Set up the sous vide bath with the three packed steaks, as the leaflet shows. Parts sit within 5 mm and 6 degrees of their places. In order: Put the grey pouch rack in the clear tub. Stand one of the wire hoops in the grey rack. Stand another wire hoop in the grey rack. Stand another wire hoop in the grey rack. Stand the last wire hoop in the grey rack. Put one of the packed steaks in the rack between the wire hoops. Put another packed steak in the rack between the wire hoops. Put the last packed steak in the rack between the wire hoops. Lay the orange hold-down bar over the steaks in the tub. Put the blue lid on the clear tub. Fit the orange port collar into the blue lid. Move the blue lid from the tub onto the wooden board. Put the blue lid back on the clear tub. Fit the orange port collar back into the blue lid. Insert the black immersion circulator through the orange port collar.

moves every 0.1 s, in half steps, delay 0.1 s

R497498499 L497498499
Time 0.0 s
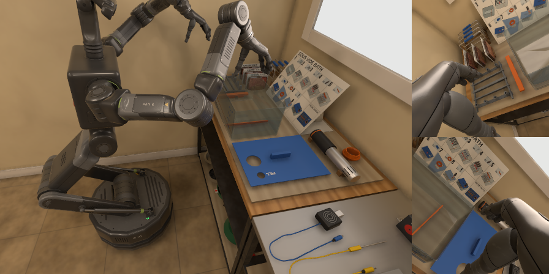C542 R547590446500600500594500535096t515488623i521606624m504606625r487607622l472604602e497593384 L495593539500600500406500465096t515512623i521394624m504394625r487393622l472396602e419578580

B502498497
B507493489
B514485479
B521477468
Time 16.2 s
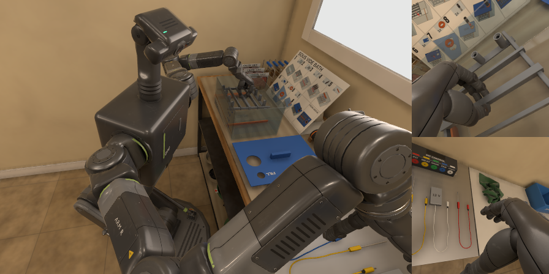C542 R571590286500600500595500469096t515488623i521606624m504606625r487607622l472604602e493592270 L557654504492600497402491481007t516464624i524442626m507442625r490457555l478458550e463621522

L496560502
L499538503
L500526504
L499518503
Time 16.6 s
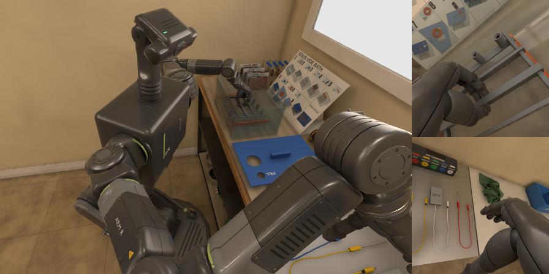C542 R571590286500600500595500469096t515488623i521606624m504606625r487607622l472604602e493593270 L556666505492600497402491481007t516464624i524442626m507442625r490457555l478458550e460622521

L499514503
L498512501
L499512498
L499512498
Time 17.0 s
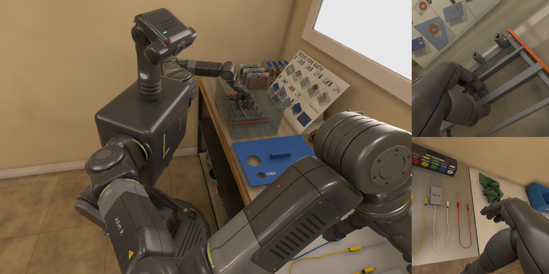C542 R571590286500600500595500469096t515488623i521606624m504606625r487607622l472604602e493593270 L556669505492600497402491481007t516464624i524442626m507442625r490457555l478458550e460622520

L499512498
L499510498
L499508498e499510498
L499504498e499510498
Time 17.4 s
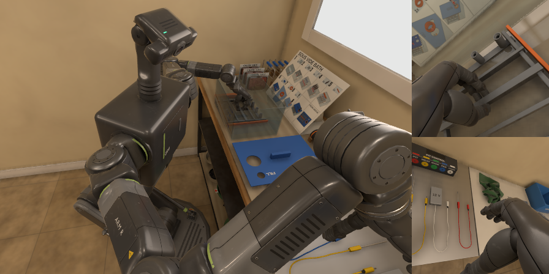C542 R571590286500600500595500469096t515488623i521606624m504606625r487607622l472604602e493593270 L556672505492600497402491481007t516464624i524442626m507442625r490457555l478458550e459622520

L500500500e502504499
hold
hold
hold
hold
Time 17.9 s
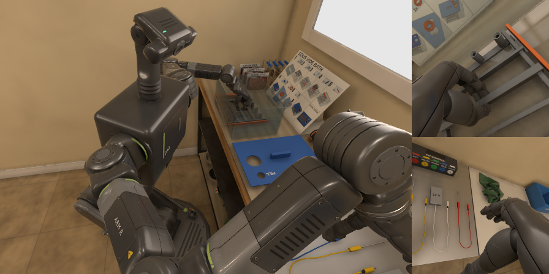C542 R570590286500600500595500468096t515488623i521606624m504606625r487607622l472604602e493593270 L556673505492600497402491481007t516465624i524442625m507442625r490457555l478458550e459623520

L499498498
hold
L499500498
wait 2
L499496498t501493498i499504499m500503499
L499492498t499500500i500500501m500501500
L499482498t500501500i500499500m500499500
L499468498t500501500i500499500m500498500
L499448498t500501499i500498499m500497499
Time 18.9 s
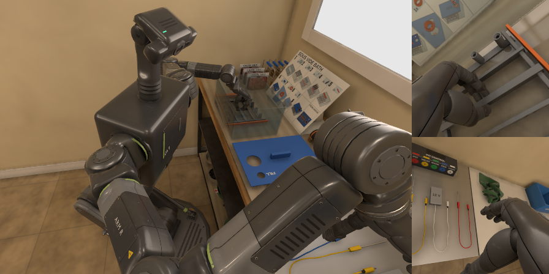C542 R571590286500600500595500468096t515488623i521606624m504606625r487607622l472604602e493593270 L556672505492600497402491481010t515466625i524441626m507441626r490457555l478458550e459623520

L499430498t500504500i500495500m500495500r500501502l500501501e505496502
Re500498500 L500412500t500507500i500493500m500494500r500502504l500501503e513494505
Re500502500 L502400504r500504505l501502506e520490507
Re500500500 L503398523t500503500r500502506l501501504e525486509
